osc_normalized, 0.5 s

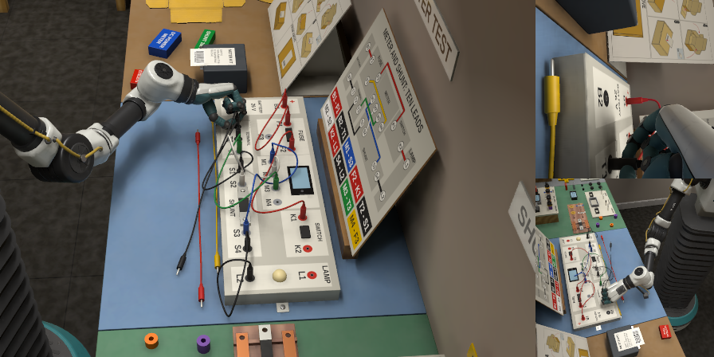R 481 -544 47, -19 -67 -72, 87 -46 20, 0, tips 15 38 104, 18 59 109, 7 45 63, -10 43 56, -22 42 51. Base. Camera -770 -922 1131, 70 17 -69, 27 -96 3

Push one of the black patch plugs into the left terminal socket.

[0.066, 0.107, 0.161, 0.003, 0.001, -0.001, 0.79, -0.019, -0.180, 0.101, -0.039, 0.180, 0.107, 0.000, -0.005, 0.045, 0.001, -0.014, 0.044, 0.003, -0.009, 0.046, 0.000, 0.000, 0.000]
